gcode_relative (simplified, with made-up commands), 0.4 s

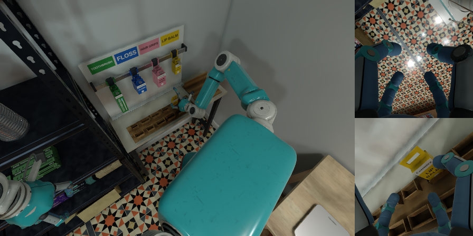R 483 -306 109, 84 -19 -50, -49 12 -87, 124, tips 0 -98 105, 40 0 123, 0 39 123, -40 0 123. L 294 359 516, 1 0 -100, 0 -100 0, 48, tips 0 31 123, 30 0 124, 0 -30 124, -30 0 124. Base. Camera 61 186 976, 33 -39 -86, -75 -67 1

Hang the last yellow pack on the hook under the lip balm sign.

T1 G91 G1 X2.0 Y-9.5 Z-12.0 A0.0 B0.0 C0.0 S123.5
T2 G91 G1 X0.0 Y0.0 Z0.0 A0.0 B0.0 C0.0 S48.0
